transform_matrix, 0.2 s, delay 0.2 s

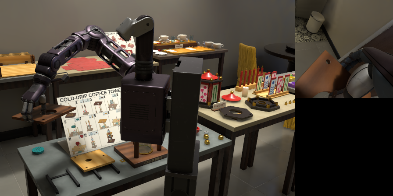R 414 115 348, 0 0 -100, 26 97 0, 50, tips 13 6 105, 20 68 105, 6 68 105, -8 33 49, -17 32 45. Base. Camera -148 1016 777, 17 -93 -33, -98 -19 3
matrix: -0.967 0.255 -0.001 0.414 0.255 0.967 0.005 0.115 0.002 0.004 -1.000 0.348; gripper: 0.050; thumb: 0.013 0.006 0.105; index: 0.020 0.068 0.105; middle: 0.006 0.068 0.105; ring: -0.008 0.033 0.049; little: -0.017 0.032 0.045
base: 0.000 0.000 0.000

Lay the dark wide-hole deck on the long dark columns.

matrix: -0.967 0.255 0.003 0.411 0.255 0.967 0.006 0.111 -0.001 0.007 -1.000 0.350; gripper: 0.035; thumb: 0.015 0.040 0.098; index: 0.018 0.051 0.102; middle: 0.005 0.051 0.101; little: -0.016 0.032 0.045
base: -0.055 -0.063 -0.134
